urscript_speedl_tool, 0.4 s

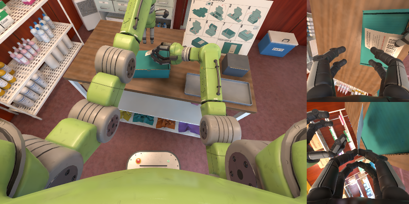R 8 465 510, -85 34 40, 18 91 -38, 0, tips 19 -4 146, 18 6 146, -18 6 146, -18 -3 146. L -26 441 617, -1 97 25, 0 25 -97, 60, tips 19 38 147, 18 -38 147, -18 -38 146, -18 38 147. Base. Head 0 63. Camera 630, 0 89 45, 100 0 0

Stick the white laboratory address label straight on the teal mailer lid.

speedl(in_tool([-0.014, 0.007, 0.029, -0.01, -0.02, 0.01]), a=5) # right
rq_move(255) # right
set_thumb([0.000, 0.000, 0.000]) # right
set_index([0.000, 0.000, 0.000]) # right
set_middle([0.000, 0.000, 0.000]) # right
set_ring([0.000, 0.000, 0.000]) # right
speedl(in_tool([-0.001, 0.000, 0.000, 0.00, 0.00, 0.00]), a=5) # left
rq_move(134) # left
set_thumb([0.000, 0.000, 0.000]) # left
set_index([0.000, 0.000, 0.000]) # left
set_middle([0.000, 0.000, 0.000]) # left
set_ring([0.000, 0.000, 0.000]) # left
set_base([0.000, 0.000, 0.000])
set_head([0.00, 0.00])
